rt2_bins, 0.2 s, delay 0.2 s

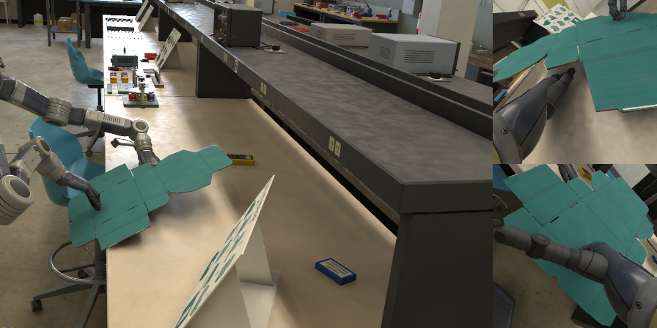R 346 -109 886, 1 1 -100, 96 26 1, 88, tips 123 3 33, 21 106 124, 4 107 126, -13 107 122, -29 103 103. L 610 123 842, 4 -28 -96, -16 95 -28, 28, tips 55 -104 74, 26 -141 101, 4 -154 102, -18 -144 98, -39 -120 89. Base. Camera 278 -1758 1623, 33 88 -33, 94 -33 7

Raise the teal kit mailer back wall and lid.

0 128 128 128 128 128 128 21 128 128 128 128 128 128 128 127 127 128 128 128 128 128 128 131 110 127 127 128 123 181 128 128 128 128 129 129 128 128 128 128 128 128 128 128 128 128 128 128
